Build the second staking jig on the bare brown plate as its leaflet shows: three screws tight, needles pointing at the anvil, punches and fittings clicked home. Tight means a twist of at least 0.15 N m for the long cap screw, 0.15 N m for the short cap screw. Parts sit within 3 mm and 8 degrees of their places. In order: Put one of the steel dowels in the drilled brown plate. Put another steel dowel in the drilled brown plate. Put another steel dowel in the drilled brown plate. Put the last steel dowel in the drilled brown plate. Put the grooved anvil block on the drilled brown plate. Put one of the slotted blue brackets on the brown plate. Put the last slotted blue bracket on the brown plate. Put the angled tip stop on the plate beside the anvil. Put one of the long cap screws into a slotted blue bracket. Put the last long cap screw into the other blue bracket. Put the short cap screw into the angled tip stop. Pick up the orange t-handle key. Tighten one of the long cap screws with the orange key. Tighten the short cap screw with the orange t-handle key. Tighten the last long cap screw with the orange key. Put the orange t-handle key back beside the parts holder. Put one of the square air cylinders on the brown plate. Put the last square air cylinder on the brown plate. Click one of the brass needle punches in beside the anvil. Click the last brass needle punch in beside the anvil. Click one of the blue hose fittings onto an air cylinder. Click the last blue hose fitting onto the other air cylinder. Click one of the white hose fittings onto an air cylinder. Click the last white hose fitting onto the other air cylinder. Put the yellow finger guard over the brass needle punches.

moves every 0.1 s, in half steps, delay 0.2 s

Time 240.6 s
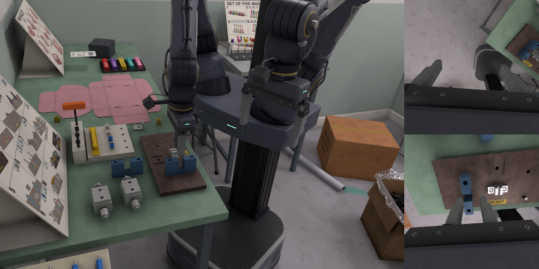C532 R491637448500600500467500594031e490523503 L541591400500600500425500566110e591510456

R393520500
R420522502
R450520501
R477514500
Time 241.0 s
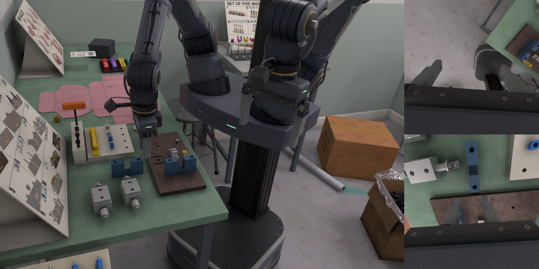C532 R467642447500600500467500594036e477527503 L541591400500600500425500566110e591510456

R496506501
hold
hold
R501522502
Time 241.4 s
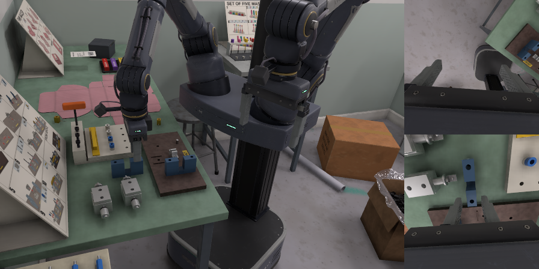C532 R463644447500600500467500594036e474530502 L541591400500600500425500566110e591510456

R501542502
R500544503
R500528503
R501514504
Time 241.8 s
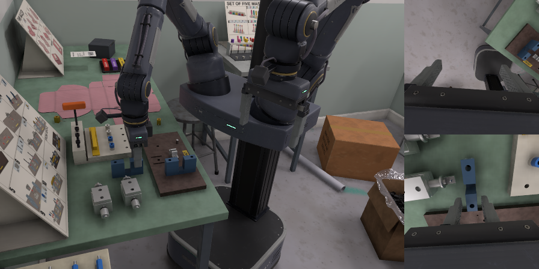C532 R463650447500600500467500594036e473533499 L541591400500600500425500566110e591510456

hold
hold
R501498502500500500464
hold
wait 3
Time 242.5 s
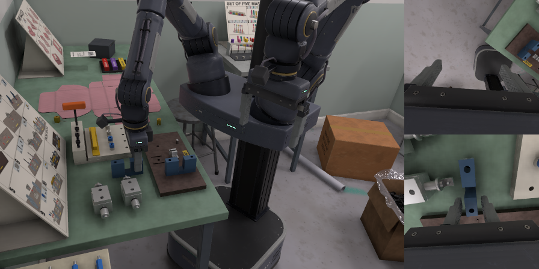C532 R463653447500600500467500594036e473535498 L541591400500600500425500566110e591510456

hold
hold
hold
hold
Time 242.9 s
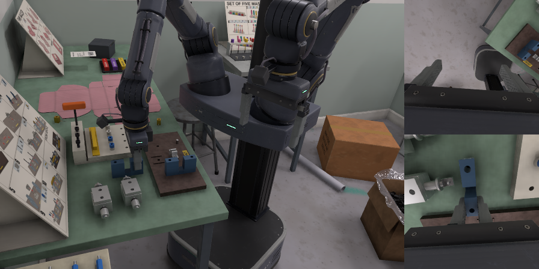C532 R463653447500600500467500594020e473535498 L541591400500600500425500566110e591510456

hold
R498486501
R501470504
R508446514
R521428529
R538436554
R555456579498500501500
